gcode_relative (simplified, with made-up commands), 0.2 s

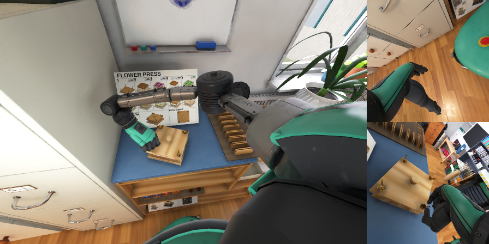R 438 -106 885, 2 6 -100, -80 -60 -5, 4, tips 18 33 106, 18 61 108, 6 43 75, -10 40 66, -22 39 60. L 50 375 457, -34 19 -92, -94 -2 34, 96, tips 15 12 123, 21 -106 124, 4 -106 125, -13 -107 122, -28 -104 102. Base. Head -33 43. Camera 97 -45 1366, 57 -40 -72, -54 -84 3

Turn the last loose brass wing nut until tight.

T1 G91 G1 X-0.9 Y-0.6 Z-3.6 A0.0 B0.0 C0.0 S3.8
